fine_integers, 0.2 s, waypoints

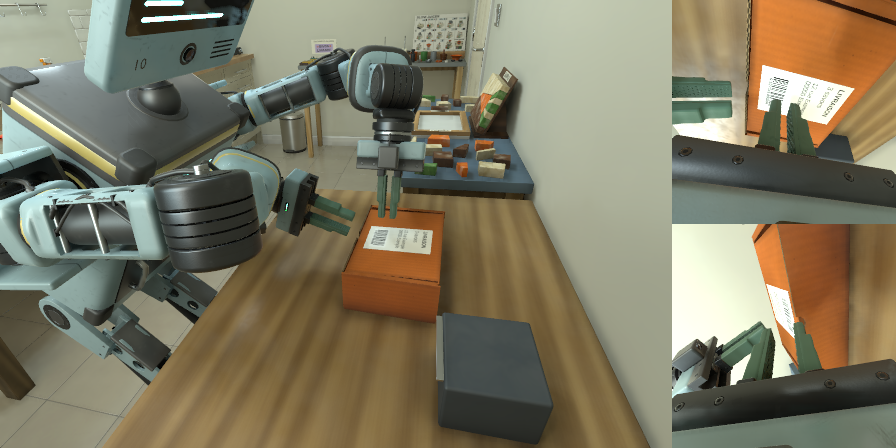R 484 -5 102, 95 0 -32, -32 0 -95, 23. L 557 14 123, 1 -31 -95, 100 1 0, 9. Base. Camera 642 -556 438, -26 82 -51, 96 28 -5
48359,-460,10152,-14452,14426,-10435,2310,55729,1371,12256,20430,20578,-3183,889,0,0,0

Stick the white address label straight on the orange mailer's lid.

48723,-1041,11404,-14480,14428,-10463,3000,57278,5945,14306,20452,20451,-3243,3000,12,-1,1
